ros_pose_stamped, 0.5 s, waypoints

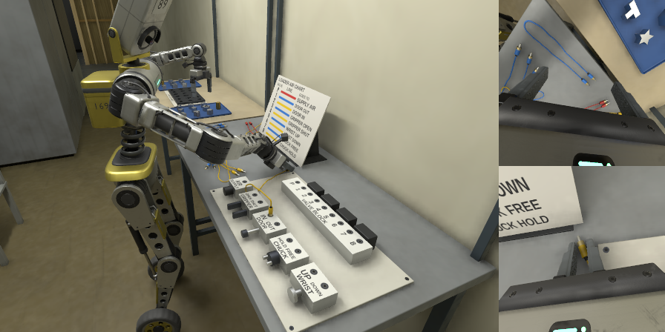R 593 -99 896, 71 24 -67, 32 -95 0, 18. L 260 440 1067, 0 0 -100, 64 77 0, 110. Base. Camera 282 -1121 1491, 12 86 -49, 99 -14 0
right_pose: {position: {x: 0.5926, y: -0.0990, z: 0.8955}, orientation: {x: -0.901, y: -0.149, z: -0.402, w: 0.066}}
right_gripper: {position: 0.0177}
left_pose: {position: {x: 0.2602, y: 0.4399, z: 1.0669}, orientation: {x: 0.341, y: 0.940, z: 0.000, w: 0.000}}
left_gripper: {position: 0.1100}
base: {forward: 0.0000, left: 0.0000, turn_left: 0.000}

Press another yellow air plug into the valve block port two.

right_pose: {position: {x: 0.5894, y: -0.1005, z: 0.8955}, orientation: {x: -0.901, y: -0.149, z: -0.401, w: 0.066}}
